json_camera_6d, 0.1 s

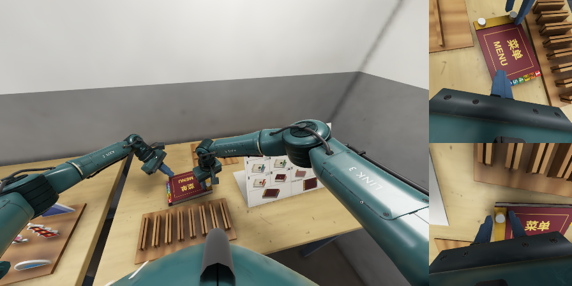R -28 182 640, 0 76 64, -83 36 -43, 36. L -203 143 661, 59 68 43, -19 64 -75, 0. Base. Head 1 40. Camera 602, 0 -76 -64
{"right": {"position": [-0.028, 0.182, 0.640], "rotation": [0.560, 0.532, -0.635, -0.828, 0.363, -0.426], "gripper": 0.036}, "left": {"position": [-0.203, 0.143, 0.661], "rotation": [0.784, -0.361, -0.505, -0.188, 0.637, -0.747], "gripper": 0.000}, "base": [0.000, 0.000, 0.000], "head": [0.015, 0.700]}

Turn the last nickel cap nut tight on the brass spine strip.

{"right": {"position": [-0.028, 0.181, 0.641], "rotation": [0.884, 0.300, -0.360, -0.468, 0.572, -0.674], "gripper": 0.036}, "left": {"position": [-0.203, 0.143, 0.661], "rotation": [0.784, -0.361, -0.505, -0.188, 0.637, -0.747], "gripper": 0.000}, "base": [0.000, 0.000, 0.000], "head": [0.016, 0.700]}
